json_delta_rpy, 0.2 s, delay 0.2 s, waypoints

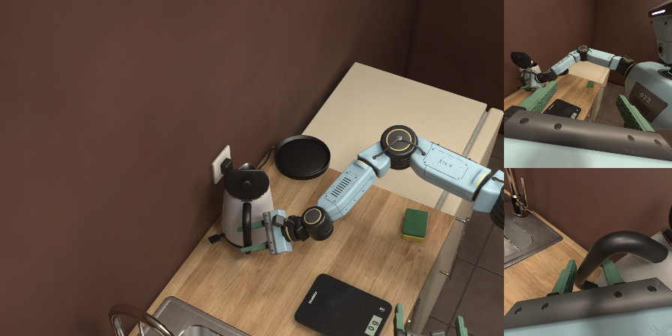R 664 -440 141, 88 -29 -38, -7 -86 51, 44. L 398 44 416, -37 -89 -25, -90 41 -16, 110. Camera 864 627 1619, -14 -66 -74, -97 25 -4

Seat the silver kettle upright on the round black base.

{"right": {"position": {"x": 36.6, "y": 25.9, "z": 2.2}, "rotation": {"roll": -2.7, "pitch": 0.7, "yaw": -4.4}, "grip": 0.32}, "left": {"position": {"x": -1.4, "y": 1.2, "z": 0.5}, "rotation": {"roll": -0.1, "pitch": 0.0, "yaw": 0.0}}}
